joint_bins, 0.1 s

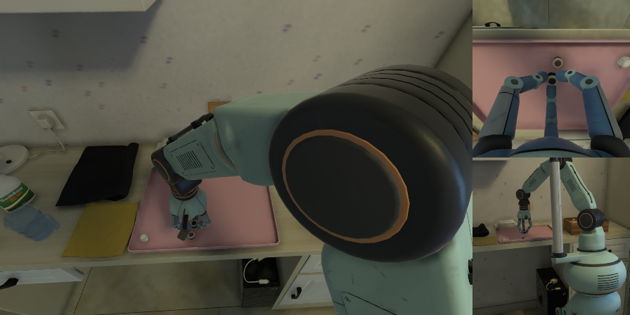R joints -40 22 103 -8 48 -15, 355 309 57, -1 0 -100, 50 87 0, 16, tips 0 -14 146, 15 9 146, -14 8 146. Torso joints 208. Base. Head -3 46. Camera 57 206 617, 70 -3 -72, -5 -100 0

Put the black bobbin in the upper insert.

137 122 133 130 128 108 2 128 128 128 128 128 128 128 128 128 128 128 128 128 128 128
